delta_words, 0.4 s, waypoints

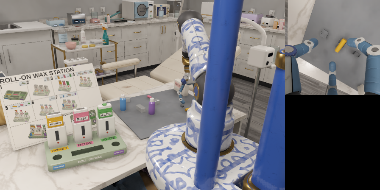R 260 547 1210, 10 97 -20, -46 23 86, 70, tips 0 -43 147, 37 22 146, -37 21 147. Base. Camera 622, 0 39 92, 100 -1 0

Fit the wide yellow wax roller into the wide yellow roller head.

R left 2 down 44 near 1 tipaway 0 close 1t500500500i500500500m500500500
